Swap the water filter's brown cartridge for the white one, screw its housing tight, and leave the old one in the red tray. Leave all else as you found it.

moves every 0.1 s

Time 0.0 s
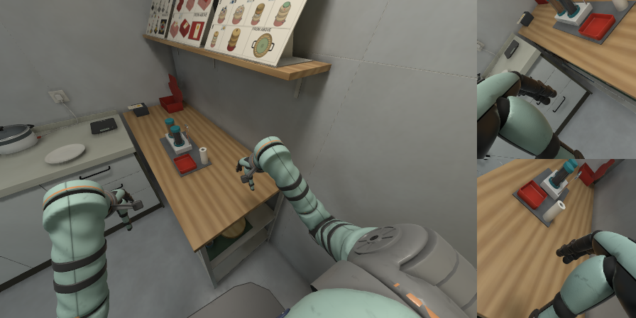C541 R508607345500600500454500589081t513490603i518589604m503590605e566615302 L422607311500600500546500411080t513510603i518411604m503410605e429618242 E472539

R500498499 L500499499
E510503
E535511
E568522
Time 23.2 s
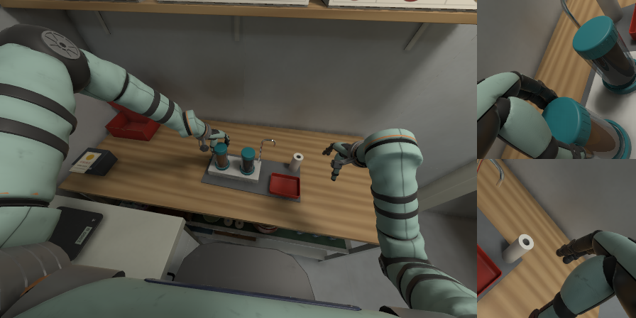C552 R573603323500600500512500599081t513490603i518589604m503590605e596611254 L481625360501600499432500427051t512493605i518429605m503429605e428525315 E506550

L500498499501449501500t503476496i499515498m501509498e537483500
L499498499501448501500t502478497i499514499m501508499e525498502
L499498499500448501500t502482498i499511499m500506499e515509504
L499498499500448501500t502485499i499508499m500505499e510518506
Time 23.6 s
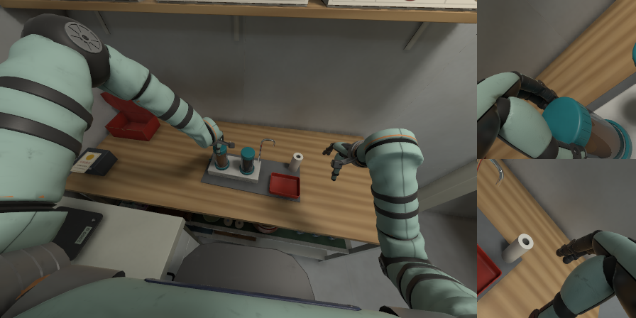C552 R572603323499600500512500599081t513490603i518589604m503590605e595611254 L480625361501600500504500400050t513493605i518430606m503430605e438523316 E506550

L499498499500449501500t501488499i499507499m500504499e510524507
L499499498500449501500t501490499i499506499m500503499
L499499498500448501500i499505500
L500498498500448500500t499490500m500502500
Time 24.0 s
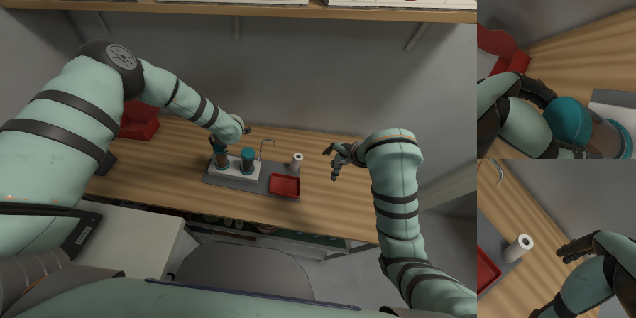C553 R572603322499600500512500599081t513490603i518589604m503590605e595611254 L480625360500600500574500433051t514494604i518429605m503430605e447530317 E506550

L500498498500449500500t499490500
L498499497499449501500i500506500e545512493
L498499498499454500500t500488499i500508499m501505499e551508488
L500498499501473500500t499482498i499510499
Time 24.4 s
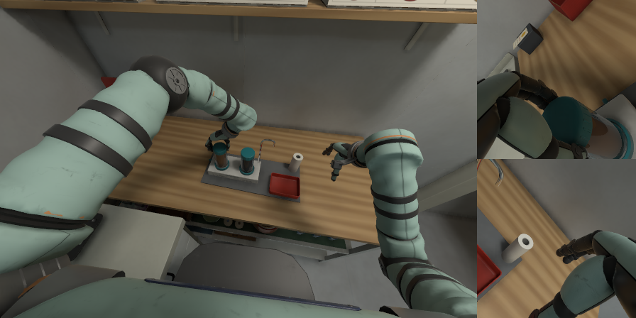C553 R572604322499600500512500599081t513490603i518589604m503590605e595611254 L480625360500600500600500496051t513493604i518429605m503430605e466534314 E506550

Lt500481498m500504499e512504496
L499498498t501484498
L499498498t501487499i499509500
L499498498500500500500t501491500i499506500m500503500
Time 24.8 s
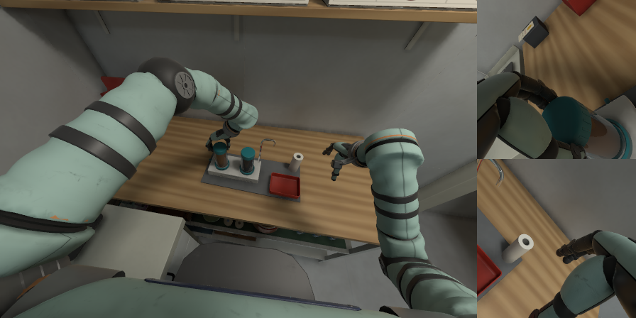C553 R572603322499600500512500599081t513490603i518589604m503590605e596611254 L480625360500600500600500499051t513493604i518429605m503429605e469534313 E506550

L499498498500498500500t500497500i500502500m500501500
Lt500501500i500499500m500499500
L499498498500504500500t500501500i500499500m500499500
L499499498500513500500t500502500i500498500m500498500e492497503
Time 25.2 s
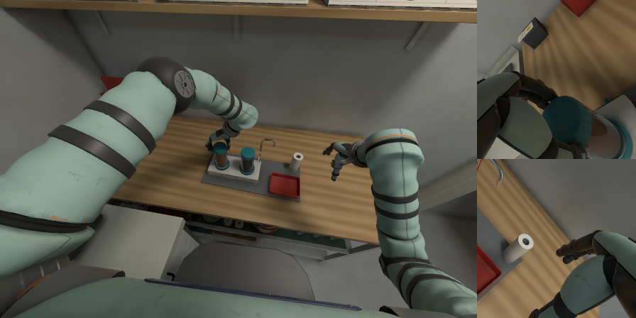C553 R572603322499600500512500599081t513490603i518589604m503590605e595611254 L480625360500600500600501495054t513495604i518427605m503428605e469534313 E506550

L498499499500529500500t499502500i500498500m500497500e482489506
L498498500500544500500t499506500i500494500m500494500
L499499499500551500500t500506500m500493500e469482504
L499499498499552499500e449495509
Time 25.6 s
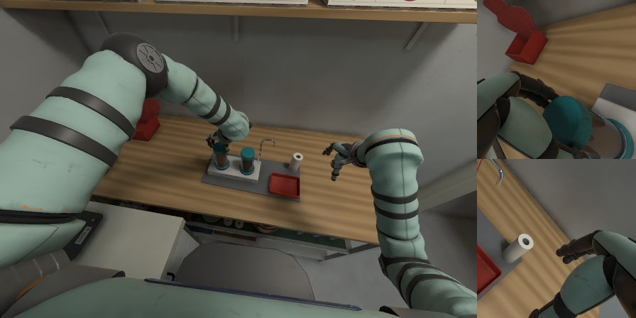C552 R572603323499600500511500599081t513490603i518589604m503590605e595611254 L480625360499600500576501435065t513500605i518421605m503422605e459527315 E506550

L499499499500552499500e437506509
L499499500500552499500e437512505
L499498500500552499500
L498498499501552499500
